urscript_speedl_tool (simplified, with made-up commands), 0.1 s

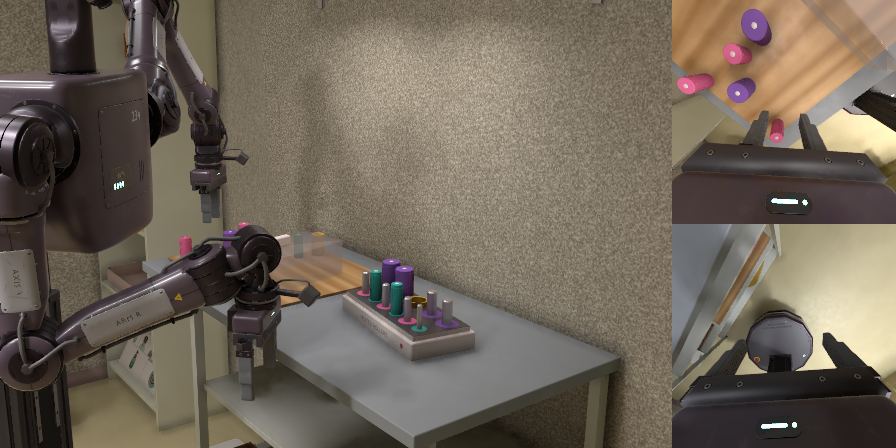R -123 551 1163, 0 100 0, -20 0 -98, 110. L -310 473 1907, 1 100 0, -23 0 -97, 44. Base. Camera 605, 0 25 97, 100 0 0

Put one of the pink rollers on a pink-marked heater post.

right: speedl(in_tool([0.000, 0.000, 0.000, 0.00, 0.00, 0.00]), a=5)
right: rq_move(0)
left: speedl(in_tool([-0.193, -0.022, 0.076, 0.00, 0.00, 0.00]), a=5)
left: rq_move(154)
set_base([0.000, 0.000, 0.00])
